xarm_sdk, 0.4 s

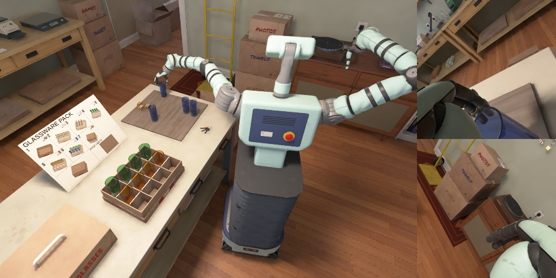R 430 -347 1154, 0 0 -100, 100 0 0, 81, tips 13 -10 103, 18 89 104, 3 90 105. L 502 717 885, 0 0 -100, 21 -98 0, 36, tips 13 -14 104, 18 -63 105, 4 -63 105. Base. Camera -826 162 1768, 69 12 -71, 17 -99 -1
right.set_servo_cartesian([429.6, -347.3, 1153.8, -179.8, -0.1, 90.0])
right.set_gripper_position(850)
right.move_thumb(12.6, -10.4, 103.3)
right.move_index(17.8, 89.0, 104.3)
right.move_middle(3.4, 89.6, 105.3)
left.set_servo_cartesian([501.6, 717.1, 885.0, -179.9, -0.2, 11.9])
left.set_gripper_position(384)
left.move_thumb(13.0, -13.9, 104.5)
left.move_index(18.2, -63.2, 105.1)
left.move_middle(3.8, -62.6, 104.9)
base.move(0.0, 0.0, 0.0)

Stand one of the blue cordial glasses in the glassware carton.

right.set_servo_cartesian([429.9, -347.2, 1153.7, -179.8, -0.1, 90.0])
left.set_servo_cartesian([500.6, 716.5, 886.1, -179.9, -0.2, 11.9])
left.set_gripper_position(229)
left.move_thumb(14.7, -33.1, 100.4)
left.move_index(17.6, -49.4, 102.1)
left.move_middle(3.8, -54.9, 102.8)
